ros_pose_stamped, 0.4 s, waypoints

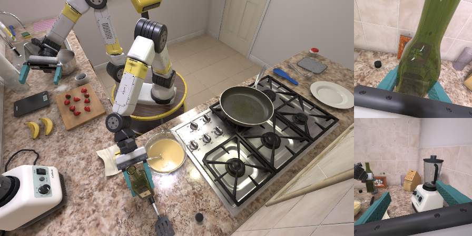R 438 -306 1282, 90 42 -10, 43 -86 26, 110. L 736 251 1114, 70 51 -51, 59 -81 0, 58. Camera 844 415 1732, -58 -14 -80, -21 98 -2
right_pose: {position: {x: 0.4380, y: -0.3060, z: 1.2820}, orientation: {x: -0.696, y: -0.255, z: -0.669, w: 0.055}}
right_gripper: {position: 0.1100}
left_pose: {position: {x: 0.7362, y: 0.2513, z: 1.1137}, orientation: {x: -0.824, y: -0.271, z: -0.472, w: 0.154}}
left_gripper: {position: 0.0583}

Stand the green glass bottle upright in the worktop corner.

right_pose: {position: {x: 0.4381, y: -0.3062, z: 1.2819}, orientation: {x: -0.696, y: -0.255, z: -0.669, w: 0.056}}
left_pose: {position: {x: 0.7848, y: 0.1741, z: 1.0746}, orientation: {x: -0.835, y: -0.229, z: -0.483, w: 0.131}}
left_gripper: {position: 0.0480}
